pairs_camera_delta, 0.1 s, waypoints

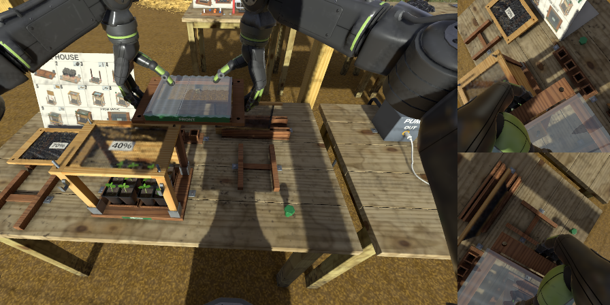R 6 -159 541, -68 43 60, 73 50 46, 78, tips 15 0 124, 21 94 125, 4 93 126, -12 94 122, -28 95 107. L -188 -161 548, 58 53 63, 82 -38 -43, 78, tips 15 0 124, 21 -94 125, 4 -93 126, -13 -94 121, -28 -95 107. Base. Head 2 48. Camera 608, 0 -67 -74

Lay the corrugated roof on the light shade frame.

R: position x=-36 y=+11 z=-12 rotation rx=-1.1 ry=-0.6 rz=+0.2 grip=-1 thumb thumb_x=+0 thumb_y=+1 thumb_z=+0 index index_x=+0 index_y=-1 index_z=-1 middle middle_x=+0 middle_y=+0 middle_z=+0 ring ring_x=+0 ring_y=-1 ring_z=-1 little little_x=+0 little_y=+0 little_z=+0 | L: position x=-35 y=+13 z=-11 rotation rx=-1.1 ry=-0.1 rz=+0.6 grip=-1 thumb thumb_x=+0 thumb_y=+0 thumb_z=+0 index index_x=+0 index_y=+1 index_z=+0 middle middle_x=+0 middle_y=+0 middle_z=+0 ring ring_x=+0 ring_y=+0 ring_z=+0 little little_x=+0 little_y=+0 little_z=+0 | base forward=+0 left=-1 turn_left=+0.0 | head pan=-0.6 tilt=-0.2
